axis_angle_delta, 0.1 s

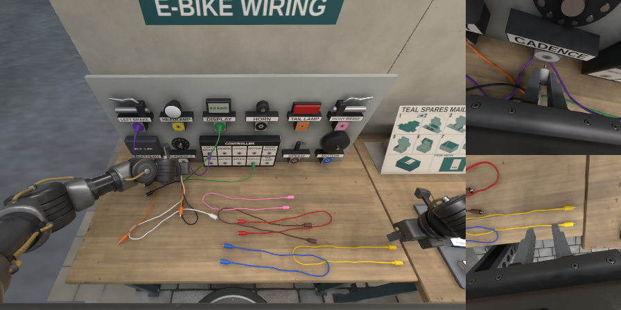R 324 -490 954, 10 1 -99, 10 -99 0, 28. L 642 217 857, 60 -3 -80, 1 -100 4, 14. Base. Head 0 52. Camera 126 0 1596, 62 0 -78, 0 -100 0

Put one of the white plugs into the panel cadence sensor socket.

right position: 0.0 0.0 0.0
left position: 0.2 0.0 0.0; rotation: 0.26 -0.56 -0.79 0.2; gripper: 0.0
base: 0.0 0.0 0.0
